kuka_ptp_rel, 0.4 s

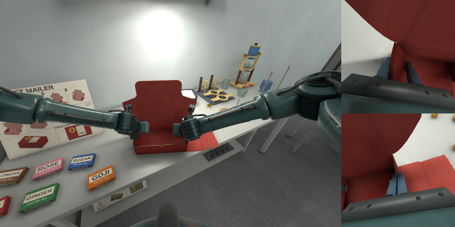R joints 100 21 -123 105 40 -62 106, 552 -73 50, 71 1 -71, 1 -100 0, 2. L joints 101 32 -125 105 48 -50 95, 555 132 38, 61 -6 -79, -2 -100 6, 40. Torso joints 293. Base. Camera 113 -3 476, 80 -1 -60, -2 -100 0

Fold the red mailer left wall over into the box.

R: PTP_REL {A1 0.12, A2 0.28, A3 -0.01, A4 0.48, A5 -0.26, A6 -0.14, A7 0.25}
R: GRIP(1.6)
L: PTP_REL {A1 1.71, A2 -2.92, A3 2.71, A4 0.01, A5 4.37, A6 -5.56, A7 2.12}
L: GRIP(59.0)
